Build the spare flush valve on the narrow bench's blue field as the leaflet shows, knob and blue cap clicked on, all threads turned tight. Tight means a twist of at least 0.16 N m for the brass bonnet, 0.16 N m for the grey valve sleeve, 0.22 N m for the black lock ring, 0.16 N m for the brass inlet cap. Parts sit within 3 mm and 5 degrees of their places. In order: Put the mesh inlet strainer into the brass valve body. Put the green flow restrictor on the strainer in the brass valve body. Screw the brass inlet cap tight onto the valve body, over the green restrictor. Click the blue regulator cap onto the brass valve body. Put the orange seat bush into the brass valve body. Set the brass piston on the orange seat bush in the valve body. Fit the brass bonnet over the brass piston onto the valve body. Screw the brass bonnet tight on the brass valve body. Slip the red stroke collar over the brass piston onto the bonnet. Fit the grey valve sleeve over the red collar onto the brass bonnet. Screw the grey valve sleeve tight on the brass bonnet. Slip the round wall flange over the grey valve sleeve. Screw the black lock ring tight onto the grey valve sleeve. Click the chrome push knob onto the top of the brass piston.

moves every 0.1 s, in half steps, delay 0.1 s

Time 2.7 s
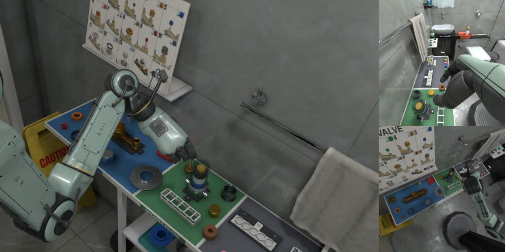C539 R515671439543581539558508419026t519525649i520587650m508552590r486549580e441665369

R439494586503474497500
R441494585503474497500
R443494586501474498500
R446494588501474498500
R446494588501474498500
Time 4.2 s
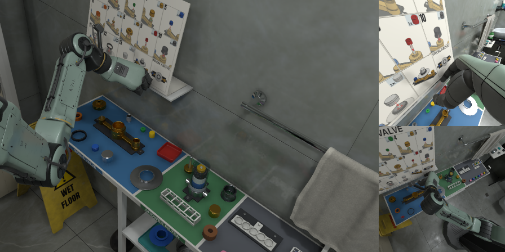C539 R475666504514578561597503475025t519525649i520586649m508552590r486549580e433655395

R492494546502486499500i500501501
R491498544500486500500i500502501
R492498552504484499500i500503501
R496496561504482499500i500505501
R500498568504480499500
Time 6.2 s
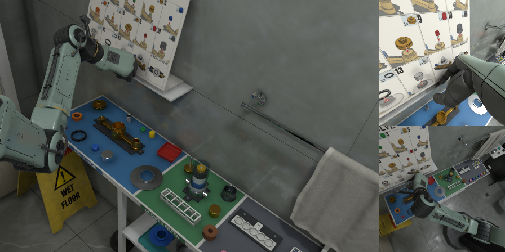C539 R463665517501580560600503495018t520528649i521578649m508552590r486549580e431651401

R527506513
hold
R526506511
R525506510
hold
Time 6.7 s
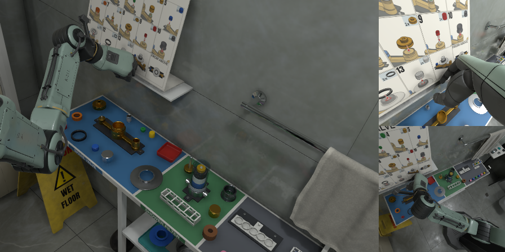C539 R462665517501580560600503496019t520528649i520581649m508552590r486549580e431651401

R524506506
R521506502
R520506498
R518506497
R515508496i498533498
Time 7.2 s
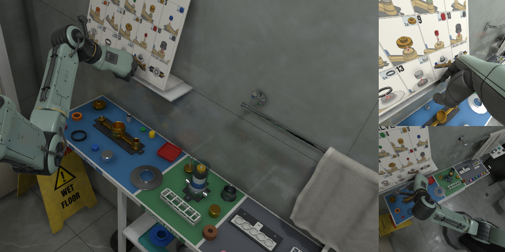C539 R461664516501580561600502496024t520528649i519590650m508552590r486549580e430652399

R513508496i498528498
R504510491i499523499
R493510481i500514499
R488496480500494500500i500506500
R485476490502486499500i499494501
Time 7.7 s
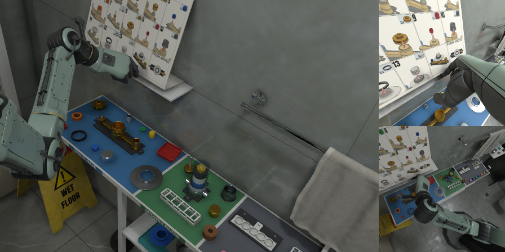C539 R460665513501579561600501496035t520528649i518613650m508552590r486549580e430654397

R476452503504478499500i500484501
R466438512504474499500i501478500
R467442516506476498500i502481499
R475456515504480499500i502488499
R488474508502488501500i501494499
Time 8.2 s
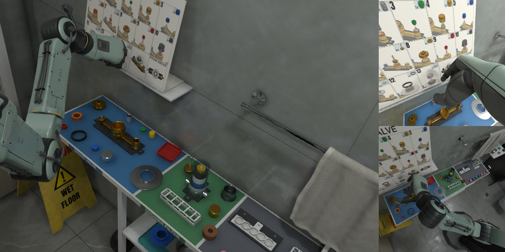C539 R451650515489577563598499518022t520528649i520587650m508552589r486549580e429654397

R499490502502496501500i500497500
R502500499
hold
R502500499
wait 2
R499506498e500506500
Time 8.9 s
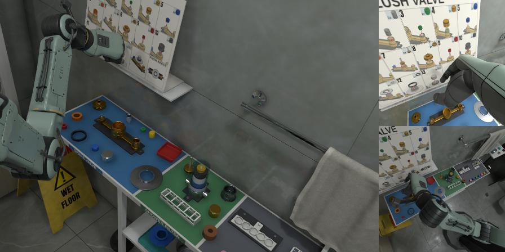C539 R451649516487576563598500520021t520528649i520584650m508552589r486549580e430654397

R499514498e500514500
R500524500e500524500
R501530502e501532502
R500538500e501538502
R500544500e499542498
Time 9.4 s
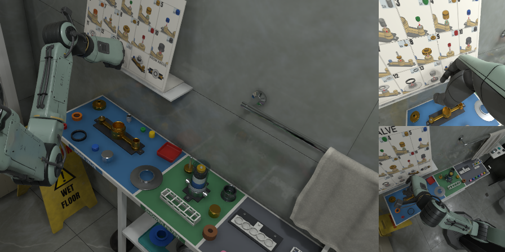C539 R451655516487576563598500520021t520528649i520584650m508552589r486549580e429659397

R500550500e501544496
R500548500e501544496
R500544500e499542498
R500540500e500540500
R500540500e500540500
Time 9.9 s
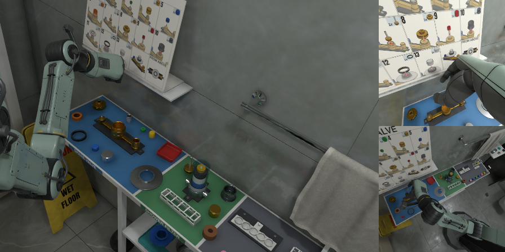C539 R451668516487576563598500520021t520528649i520584650m508552589r486549580e429671396

R500536500e500540500
R500538500e500540500
R500538500e500540500
R502540499e500540500
R502538499e500540500
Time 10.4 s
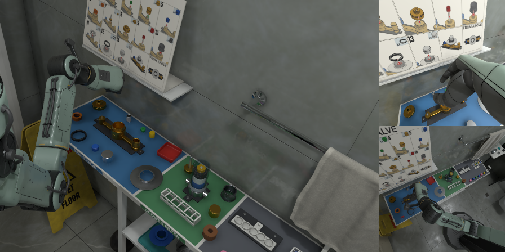C539 R451679516487576563598500520021t520528649i520584650m508552589r486549580e429682396

R500538500e500540500
R499540498e500540500
R499540498e500540500
R500540500e500540500
R500538500e501540502
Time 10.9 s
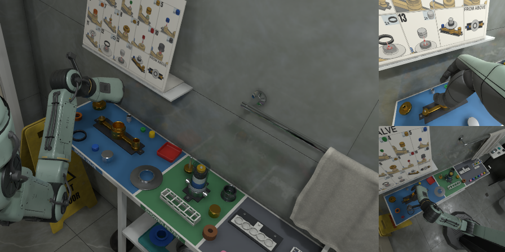C539 R451692515487576563598500520021t520528649i520584650m508552589r486549580e430695396

R500538500e501540502
R500540500e500540500
R500540500e500540500
R500542500e500540500
R500540500e500540500
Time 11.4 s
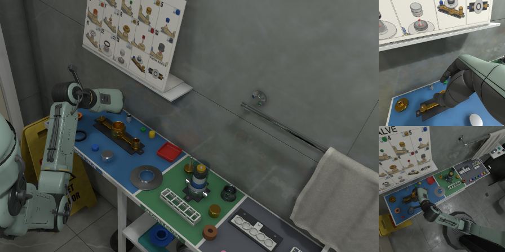C539 R451703515487576563598500520021t520528649i520584650m508552589r486549580e429707396

R500538500e500540500
R500538500e500540500
R500540500e500540500
R500540500e500540500
R500534500e501538502
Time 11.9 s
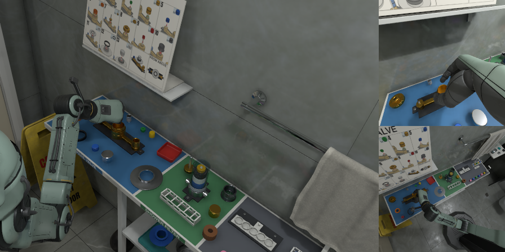C539 R451713516487576563598500520021t520528649i520584650m508552589r486549580e429716396

R500528500e499536504
R500518500e499526504
R500510500e501514502
hold
hold
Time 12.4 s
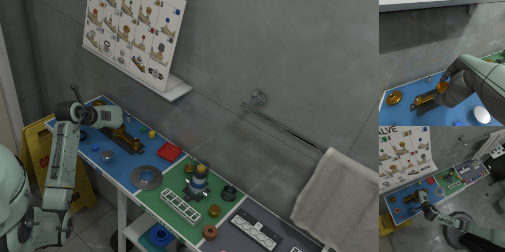C539 R451718516487576563598500520021t520528649i520584650m508552589r486549580e429724397

hold
hold
R514508515t500497500i500503500
R530516533
R546520552
R554526560500498500500
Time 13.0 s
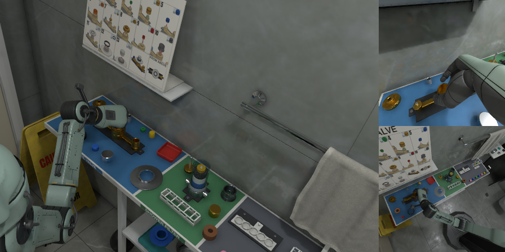C539 R455721521487577563598500520025t519526649i520587650m508552589r486549580e431722399

R556532559i499500500
R550536554
R533534545
R517528531
R504516515
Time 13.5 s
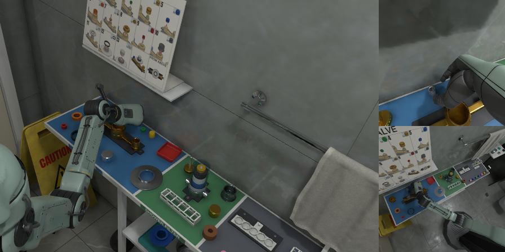C539 R467730535486577563598500521025t519525649i519587650m508552589r486549580e437715408

hold
R500500500500500500500
R500500500
R499502502t500502500i500497500
R498510515t500505500i501494500
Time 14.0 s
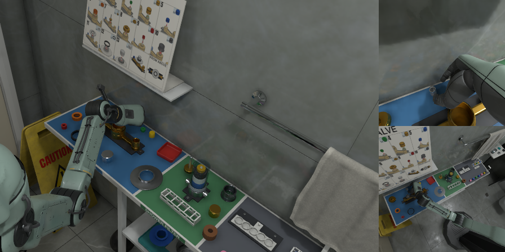C539 R467732537487577563598500521025t519526649i519587650m508552589r486549580e437714409

R497520526i501493500
R495526528t500504500i501493500
R496522524t500504500i501494500
R497512513i501494500
Rt500504500i500494500
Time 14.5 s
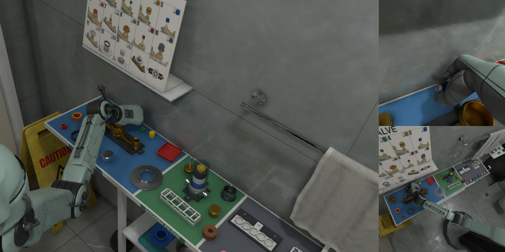C539 R466737543487577563598500521014t520532649i521577650m508552589r486549580e437711413

Rt500504500i500494500
Rt499504500i500494500
Rt499500500i500497500
Rt500505499i501493498m500500499r500500499
Rt501512497i502488496m500500496r500500496
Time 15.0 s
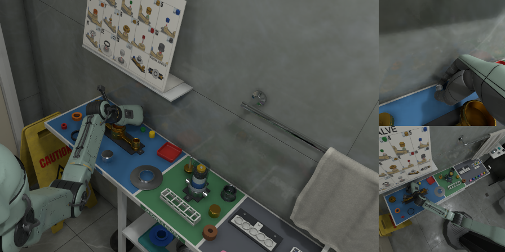C539 R466737543487577563598500521008t519534649i521572651m508552589r486549580e437711413

Rt502516495i503485494
Rt502516495m500500496r500500496
Rt502517495i503485495m500500496r500500497
Ri502485495m500500496r500500497
Rm500500496r500501497
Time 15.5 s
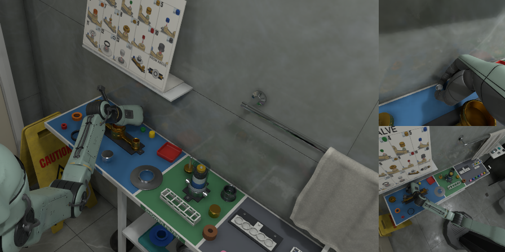C539 R466737543487577563598500521006t520536648i522570650m508552583r486549574e437711413

hold
Rt502516496m500500496r500501497
hold
Rm500501497r500501497
hold
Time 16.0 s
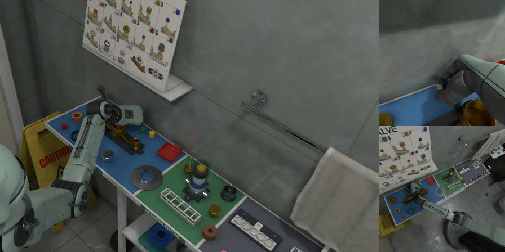C539 R466737543487577563598500521006t520536648i522570650m508553577r486550569e437711413

hold
R500484494
R502468485
R511460464
R519458441
R524458423
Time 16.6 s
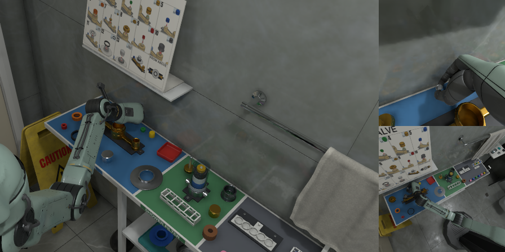C539 R468730537487577563598500521006t520536648i522570650m508554577r486551568e438715408

R526462414
R529472409
R529480409
R527492411
R523502419
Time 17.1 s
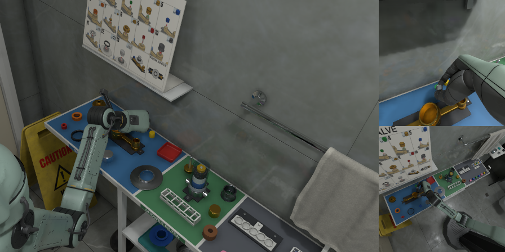C539 R475722515487577563598500521006t520536648i522570650m508554577r486551568e440724396

R515512442
R507518467
R503514487
R501504498
hold
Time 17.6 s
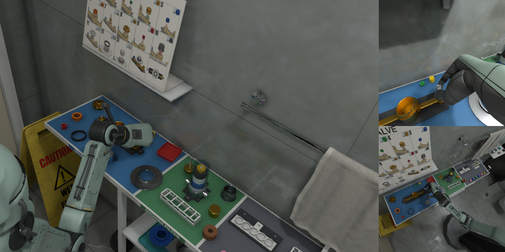C539 R478724502487577563598500521006t520536648i522570650m508554577r486551568e440729385

hold
R499508502
R499516502
R501522502
R500524500
R500518500
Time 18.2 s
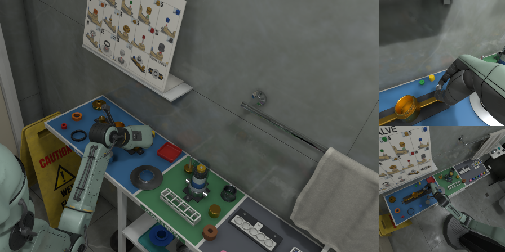C539 R478727502487577563598500521006t520536649i522570650m508554577r486551568e440730384

R500506500
hold
hold
R500502500t502512497i502489497m500500499r500501499
R500504500t501504499i501496499r500500499
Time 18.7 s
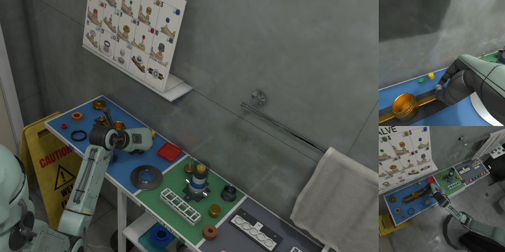C539 R478729502487577563598500521006t520536649i522570650m508554577r486551568e440730383

R500502500t499500500i500500499m500500501r500499500
R500498500t499499500i499500500m500500501r500499501
Rt499499500i499501500r500500501
hold
Rt500497500i500502500
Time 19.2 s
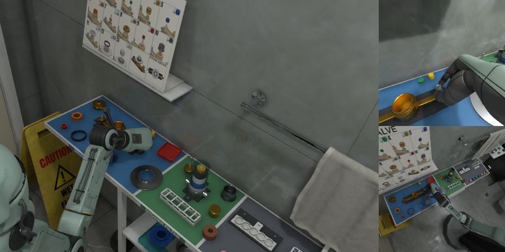C539 R478729502487577563598500521010t520534649i521572651m508554577r486551568e440730383

Rt499493499i499509499m500500502r500499503
Ri499510499m500501505r500499506
Rt499497500i499507500m500500506r500499506
Rr500499506
R501494498498496499500t500497500i499504500m500497506r500499505
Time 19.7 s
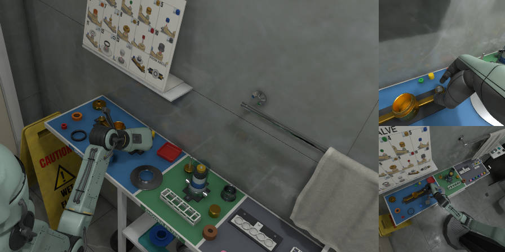C539 R478730502487577563598500521021t519528648i520582650m508554581r486550574e440730383

R503488495496492499500t500496500i499505500m500498505r500499504
R504488499491486498500t500498500m500499504
R504492507486480496500i500502500m500501502
R504496513484478494500m500501502
R502496516484476494500
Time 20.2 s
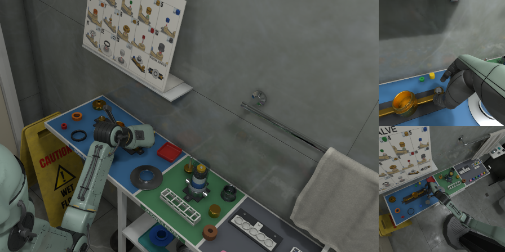C539 R479728502482581556595499531025t519525648i519587650m508552588r486548579e442729386

R500494516486476494500
R500494516486474494500
R501494518485472492500
R502496520483472490500
R500496521484472488500
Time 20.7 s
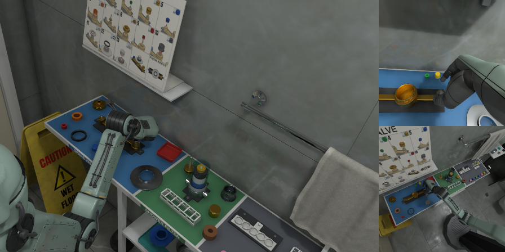C539 R479727506477590538584500554026t519525648i520588650m508552589r486548579e447723395

R498496521484472488500
R497496519486470485500
R497496519487470485500
R495500518487472485500
R495500518487472485500
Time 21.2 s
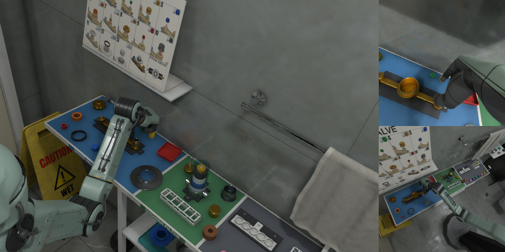C539 R478726511481597517566500575026t519525648i520588650m508552589r486548579e450716405

R495500518489472482500
R495500518489470482500
R495500518491470482500
R495502518493472481500
R492504517493472481500
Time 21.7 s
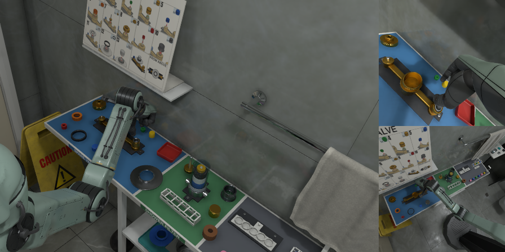C539 R477727515495600502542500591026t519525648i520588650m508552589r486548579e451710412

R494504516494472479500
R494504516496472478500
R492506517497470480500
R492506517497470480500
R494508516498472478500
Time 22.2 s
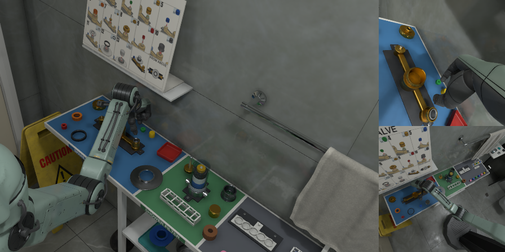C539 R476728520517599498512500599026t519525648i520588650m508552589r486548579e448706416

R496508516500472479500
R496510514500472479500
R496510516502472479500
R496512516504472478500
R499512513505472480500
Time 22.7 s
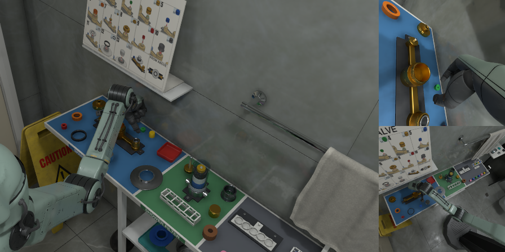C539 R476730525535593504487501599026t519525648i520588650m508552589r486548579e447707415

R501512510505474482500
R504512507504480486500
R505512503504488491500
R504508501
hold
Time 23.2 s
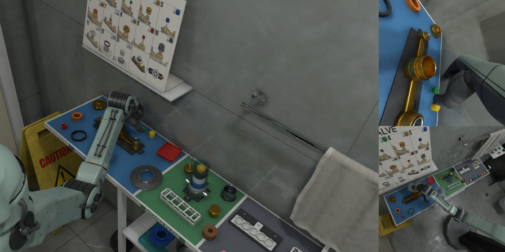C539 R477734528548586516467500594026t519525648i520588650m508552589r486548579e446710412

hold
hold
R507510504t500503500i500496500
R515520510t500504500i500495500
R517524510t500504500i500495500
R516522506t500504500i500494500
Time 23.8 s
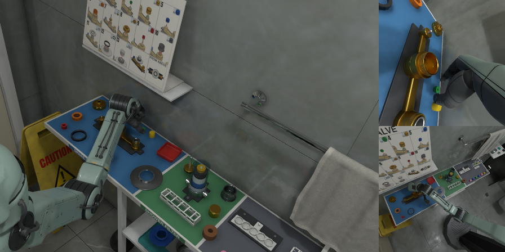C539 R479736529548586516467500594022t519528648i520585650m508552589r486548579e447710413

R509514502i501494500
Rt500503500i501494500
R500500500t500503500i501494500
Rt500504500i500495500
Rt500504500i500494500
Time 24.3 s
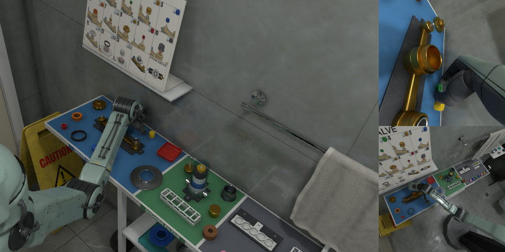C539 R481739530548586516467500594012t520533648i521575650m508552589r486548579e448709413

Rt500504500i501494500
Rt500504500i501494500
Rt500503499i501496498
Rt501509497i501491496m500500497r500500497
Rt501515496i502486495m500499496r500500496
